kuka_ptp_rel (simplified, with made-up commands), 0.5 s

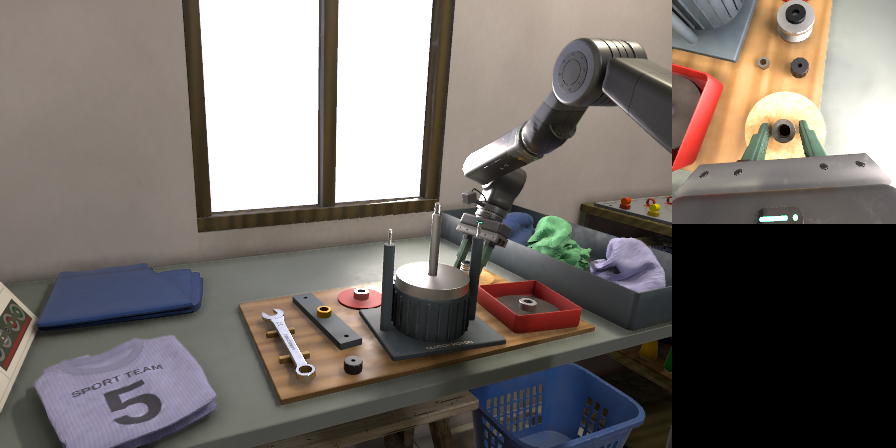R joints 14 78 37 26 77 60, 716 -122 37, -6 46 -88, 99 13 0, 42. Torso joints 501. Base. Camera -19 618 423, 85 -45 -28, -47 -88 2

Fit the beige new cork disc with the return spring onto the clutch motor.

PTP_REL {A1 0.09, A2 0.01, A3 -0.07, A4 0.01, A5 0.17, A6 -0.01}
GRIP(0.0)
